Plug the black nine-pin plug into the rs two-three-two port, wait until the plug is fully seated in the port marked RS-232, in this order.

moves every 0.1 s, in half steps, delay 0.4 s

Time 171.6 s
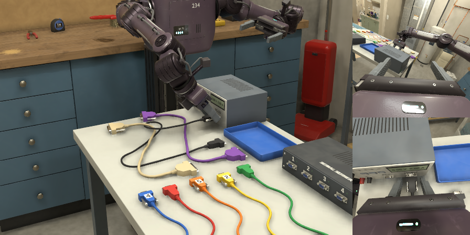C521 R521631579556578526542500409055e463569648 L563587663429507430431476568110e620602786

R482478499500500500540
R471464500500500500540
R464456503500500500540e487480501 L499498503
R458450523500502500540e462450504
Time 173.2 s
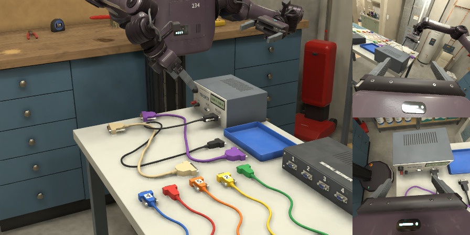C521 R501608597556578526542500409110e431546655 L564587662429507430431476568110e620602786

R499498503
R500498500
hold
hold
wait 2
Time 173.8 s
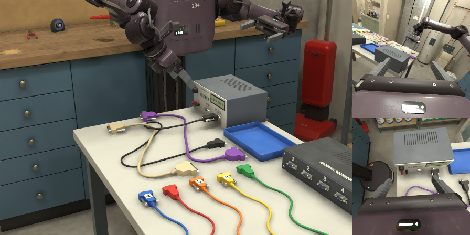C521 R500608597556578526543500409110e431545656 L564587662429507430431476568110e620602786

hold
hold
hold
hold
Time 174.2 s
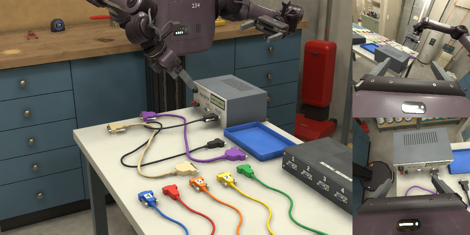C521 R501608597556578526543500410110e431545656 L564587662429507430431476568110e620602786

hold
hold
hold
hold
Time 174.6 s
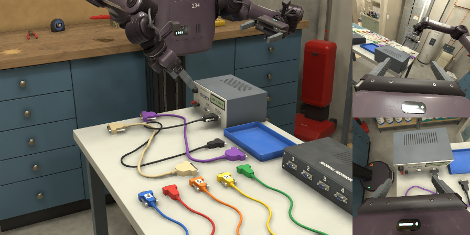C521 R501608597556578526543500410110e431545656 L564587662429507430431476568110e620602786

hold
hold
hold
hold
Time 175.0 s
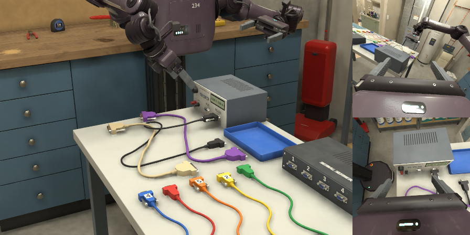C521 R501608597556578526543500410110e431545656 L564587662429507430431476568110e620602786

hold
hold
hold
hold
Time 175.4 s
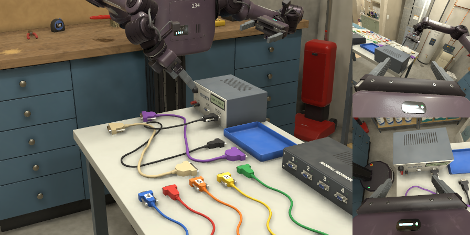C521 R501608597556578526543500410110e431545656 L564587662429507430431476568110e620602786

done
